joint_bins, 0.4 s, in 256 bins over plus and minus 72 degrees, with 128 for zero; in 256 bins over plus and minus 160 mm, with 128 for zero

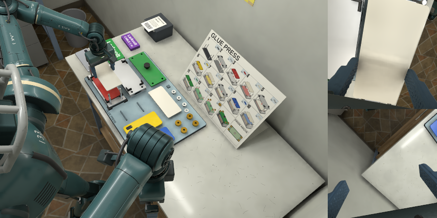R joints 147 22 -115 84 -39 98 -127, 403 -103 437, 0 0 -100, 0 100 0, 110. L joints 41 122 -63 120 -76 63 -60, 231 514 129, 1 -1 -100, -87 -49 0, 73. Torso joints 390. Base. Camera 394 -297 1054, 7 54 -84, 100 -8 4

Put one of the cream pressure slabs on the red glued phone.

128 128 128 129 128 128 128 255 123 121 115 127 116 112 132 156 128 128 128 128
